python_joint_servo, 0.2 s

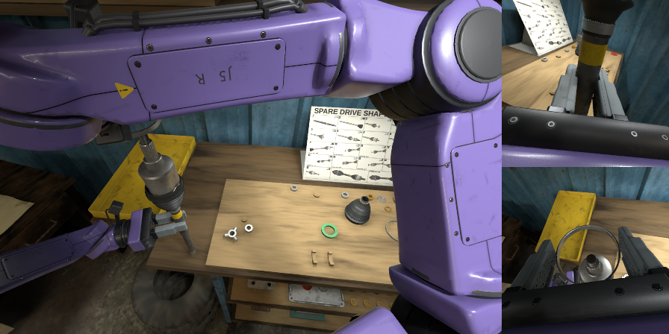R joints 140 13 82 98 49 108 56, 497 19 518, 80 -13 -58, -16 -99 1, 82. L joints 92 33 48 83 55 -73 64, 492 10 191, -16 -99 1, -99 16 0, 25. Torso joints 835. Base. Head -23 45. Camera 125 -33 713, 65 -28 -71, -40 -92 0
right.servo_j([2.442, 0.221, 1.428, 1.718, 0.860, 1.893, 0.985])
right.gripper.move(0.082)
left.servo_j([1.611, 0.573, 0.843, 1.454, 0.963, -1.283, 1.120])
left.gripper.move(0.025)
torso.move(0.835)
base.move(0.000, 0.000, 0.000)
head.move(-0.409, 0.785)

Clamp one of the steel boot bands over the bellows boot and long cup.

right.servo_j([2.430, 0.228, 1.422, 1.739, 0.858, 1.891, 0.997])
right.gripper.move(0.072)
left.servo_j([1.613, 0.574, 0.842, 1.455, 0.962, -1.281, 1.120])
left.gripper.move(0.015)
head.move(-0.407, 0.785)
